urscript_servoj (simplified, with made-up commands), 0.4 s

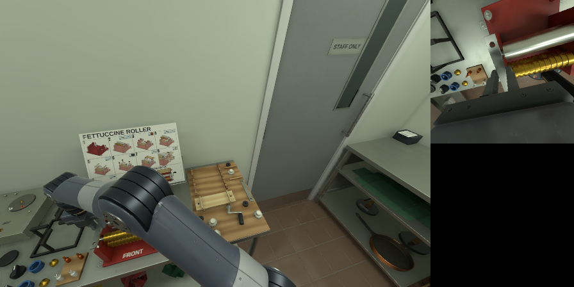R joints -54 54 51 0 74 53, 413 483 156, 0 0 -100, 1 -100 0, 19. Torso joints 568. Base. Camera 26 134 748, 78 -20 -59, -25 -97 0
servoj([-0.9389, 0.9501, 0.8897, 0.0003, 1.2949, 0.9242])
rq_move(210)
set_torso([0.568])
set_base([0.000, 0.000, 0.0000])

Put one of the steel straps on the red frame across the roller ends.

servoj([-0.9376, 0.9556, 0.8928, 0.0003, 1.2864, 0.9228])
rq_move(231)
set_base([0.000, 0.000, -0.0004])
